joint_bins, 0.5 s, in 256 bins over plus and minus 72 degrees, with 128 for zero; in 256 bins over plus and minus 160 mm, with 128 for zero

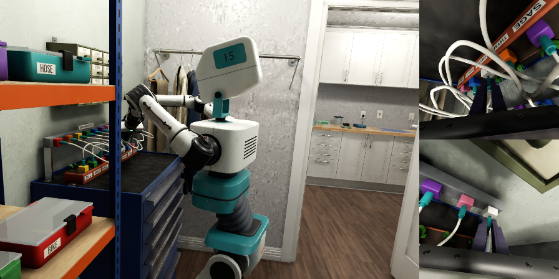R joints 117 20 -119 59 -96 52 -162, 776 -213 169, 76 -9 -64, 26 -87 43, 12. L joints 125 -3 -130 71 -74 32 46, 660 -95 100, 63 -34 -70, 48 88 0, 11. Torso joints 338. Base. Camera -364 1088 427, 39 -90 -18, -91 -41 6

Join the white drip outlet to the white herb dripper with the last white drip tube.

125 125 130 121 130 126 123 0 124 127 127 127 128 128 128 0 127 128 128 128
